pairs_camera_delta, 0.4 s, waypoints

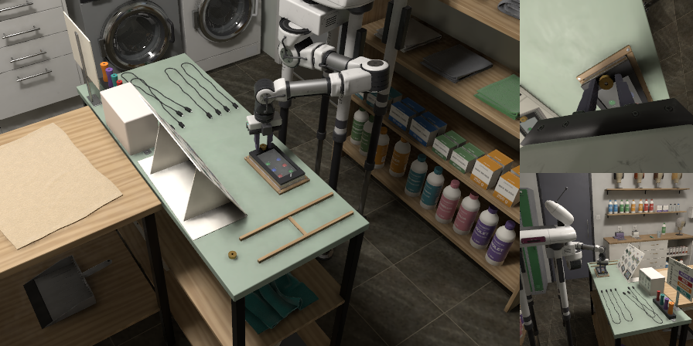R 12 -97 1930, -2 73 68, 96 -17 21, 32. Base. Camera 1287, 2 -74 -68

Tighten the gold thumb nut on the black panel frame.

position x=+0 y=+0 z=+0 rotation rx=+0.5 ry=-28.1 rz=-26.0 | base forward=+0 left=+0 turn_left=+0.0
